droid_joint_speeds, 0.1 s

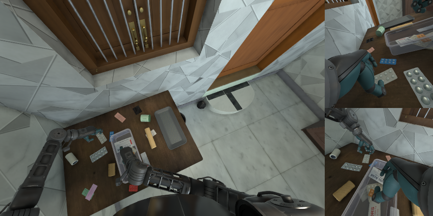R joints -7 -1 -70 103 -22 -63 60, 200 232 881, -15 37 -92, 94 33 -3, 23, tips 17 20 106, 17 73 108, 6 43 74, -10 40 66. L joints -12 52 -3 80 94 -67 -72, 354 449 805, -20 -11 -97, -58 81 3, 30, tips 16 -16 107, 16 -78 108, 6 -44 74, -10 -40 66. Torso joints 466. Base. Head -6 69. Camera 216 -6 1604, 36 -4 -93, -10 -99 0

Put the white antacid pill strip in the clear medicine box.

[0.00, 0.00, 0.00, 0.00, 0.00, 0.00, 0.00, 0.76, 0.000, 0.000, 0.000, 0.000, 0.000, 0.000, 0.000, 0.000, 0.000, 0.000, 0.000, 0.000, 0.06, -0.09, -0.08, -0.10, -0.05, 0.04, -0.07, 0.68, 0.000, 0.000, 0.000, 0.000, 0.000, 0.000, 0.000, 0.000, 0.000, 0.000, 0.000, 0.000, -0.001, 0.000, 0.000, 0.00, 0.00, 0.00]
